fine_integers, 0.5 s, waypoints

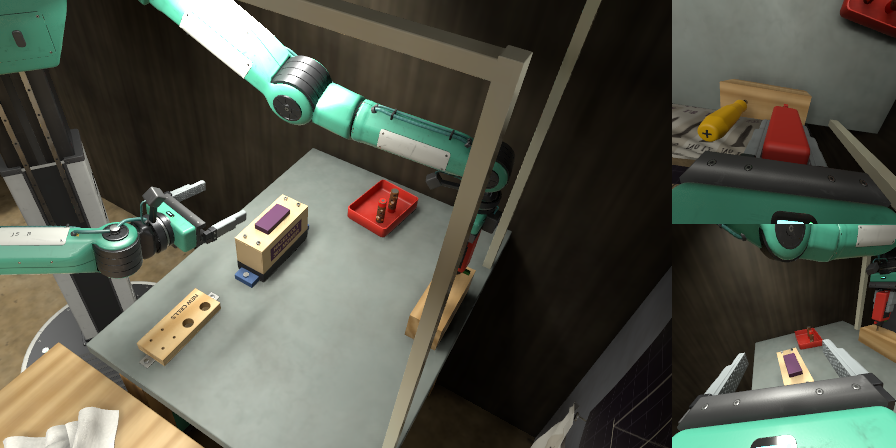R 336 320 245, -39 91 -11, 92 39 0, 110. L 565 748 169, 0 0 -100, -53 85 0, 42. Camera 1068 178 903, -63 34 -70, 43 90 6
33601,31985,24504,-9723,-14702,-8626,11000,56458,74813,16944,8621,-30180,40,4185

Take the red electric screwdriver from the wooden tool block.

33700,31942,24486,-9677,-14741,-8667,11000,56293,74335,25641,8627,-30169,69,3196
